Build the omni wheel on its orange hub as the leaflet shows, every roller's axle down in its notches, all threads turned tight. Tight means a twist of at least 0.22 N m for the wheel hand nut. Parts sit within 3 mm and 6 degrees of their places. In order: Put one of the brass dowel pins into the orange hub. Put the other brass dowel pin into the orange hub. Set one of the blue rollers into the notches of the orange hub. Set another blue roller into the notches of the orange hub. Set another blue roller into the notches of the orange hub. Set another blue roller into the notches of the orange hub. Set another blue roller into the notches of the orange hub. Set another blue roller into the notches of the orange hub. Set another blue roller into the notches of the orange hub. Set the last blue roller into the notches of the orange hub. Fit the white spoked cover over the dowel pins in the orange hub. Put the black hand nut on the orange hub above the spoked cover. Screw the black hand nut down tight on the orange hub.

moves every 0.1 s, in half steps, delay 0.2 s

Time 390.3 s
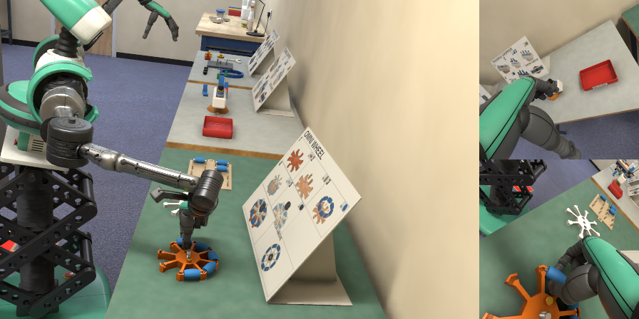C522 R487659501496600499477500597008t516531624i516562625m506545563r490543556l478542551e420604500 L430578728501600500406501466096t515512623i521394624m504394625r487393622l472396602e353590745

R504492500495500521500
hold
hold
hold
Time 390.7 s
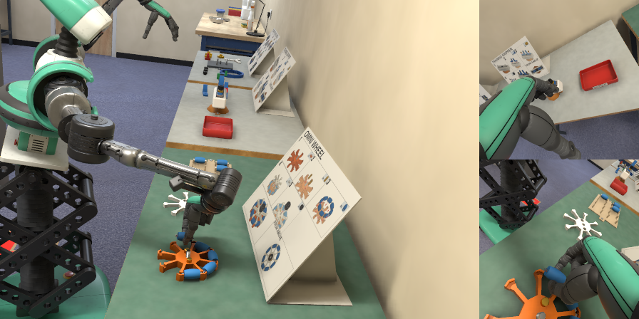C522 R488656502478597495477499597008t516531624i516562625m506545563r490543556l478542551e430602505 L430578728501600500406501466096t515512623i521394624m504394625r487393622l472396602e353590745

hold
R501502502500498500500
R501504502502496499500
R500506500
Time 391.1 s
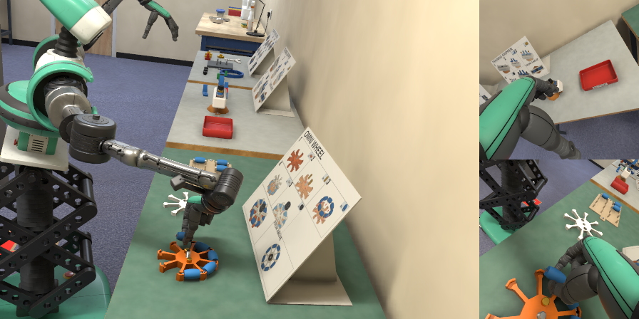C522 R488656501477597495477500597008t516531624i516562625m506545563r490543556l478542551e430602505 L430578728501600500406501466096t515512623i521394624m504394625r487393622l472396602e353590745

R500508500
R500508500500500496500
R503508501502500490500
R499508498504500482500
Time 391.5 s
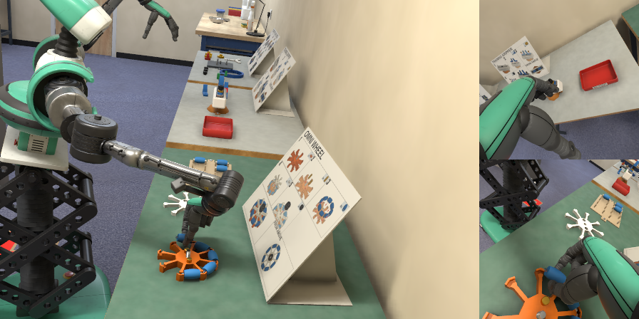C522 R488658502477597495475499597008t516531624i516562625m506545563r490543556l478542551e431602505 L430578728501600500406501466096t515512623i521394624m504394625r487393622l472396602e353590745

R493510499507500474500
R490510498506500472500
R493510499506500477500
R497506499504500487500
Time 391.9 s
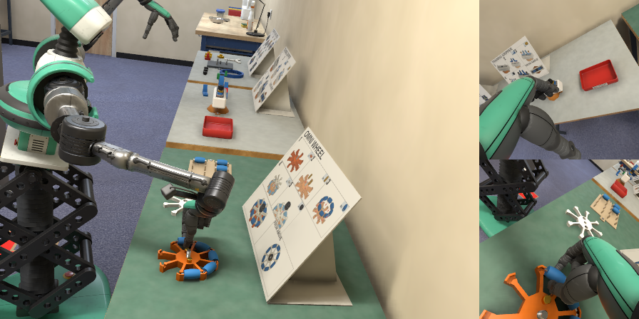C522 R488660502491600498475500597008t516531624i516562625m506545563r490543556l478542551e425603502 L430578728501600500406501466096t515512623i521394624m504394625r487393622l472396602e353590745

hold
hold
hold
hold
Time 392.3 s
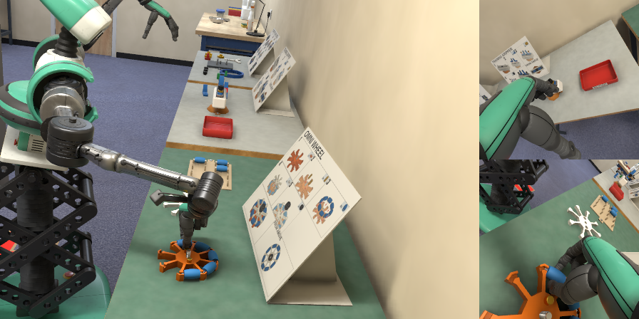C522 R488661502499600500475499597008t516531624i516562625m506545563r490543556l478542551e419604500 L430578728501600500406501466096t515512623i521394624m504394625r487393622l472396602e353590745

R497494499
R500488500
R503482501497500513500
R505480502494500523500
R505482502491500531500
